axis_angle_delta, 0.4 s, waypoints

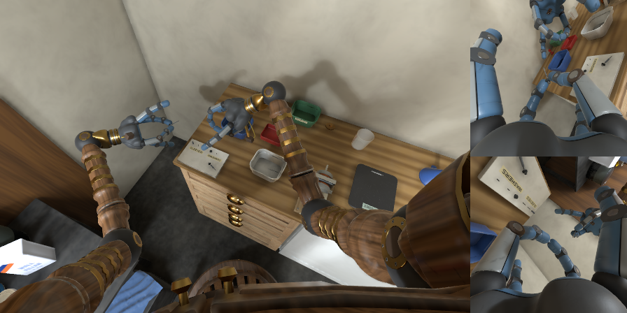R 687 -56 185, 18 75 -64, 41 54 74, 1, tips 0 -10 162, 115 0 177, 0 11 162, -121 0 176. L 724 113 195, 18 -97 -16, -98 -18 0, 6, tips 0 13 178, 117 0 176, 1 -13 178, -119 0 176. Base. Head -13 58. Camera 104 -15 910, 51 -12 -85, -22 -98 0

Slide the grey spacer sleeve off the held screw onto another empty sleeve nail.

right position: 1.9 3.7 -4.0; rotation: -0.52 0.47 -0.71 31.5; gripper: 0.0; thumb: 0.0 0.3 -0.2; index: 0.0 0.0 0.0; middle: 0.0 -0.6 -0.4; ring: 0.0 0.0 0.0
left position: 3.8 8.8 0.0; rotation: 0.09 0.02 1.00 6.7; gripper: 0.0; thumb: 0.0 -1.2 -0.7; index: 0.0 0.0 0.0; middle: 0.0 1.8 -1.1; ring: 0.0 0.0 0.0
base: 0.0 0.0 0.0
head: 0.1 -0.1
